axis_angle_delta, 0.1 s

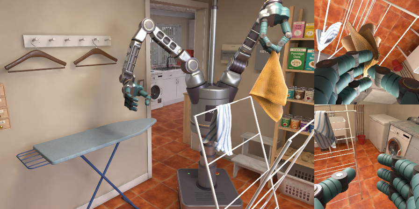R 537 -584 1241, 85 40 -34, 42 -91 1, 50, tips 0 -41 232, 37 37 234, 0 38 235, -37 38 235. L 797 140 1601, 32 -3 -95, 33 94 9, 1, tips 0 15 231, 37 1 230, 0 -14 236, -37 1 230. Camera 2117 -471 1646, -97 0 -25, 0 100 -1

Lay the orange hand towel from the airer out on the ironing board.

right position: 0.0 0.0 0.0; rotation: -0.48 0.70 -0.53 0.1; gripper: 5.1; thumb: 0.0 -0.1 0.0; index: 0.0 0.1 0.0; middle: 0.0 0.0 0.0; ring: 0.0 0.0 0.0
left position: -0.8 -0.6 5.4; rotation: -0.35 -0.39 0.85 7.3; gripper: 0.0; thumb: 0.0 -1.6 -0.7; index: 0.0 0.0 0.0; middle: 0.0 1.6 -0.6; ring: 0.0 0.0 0.0
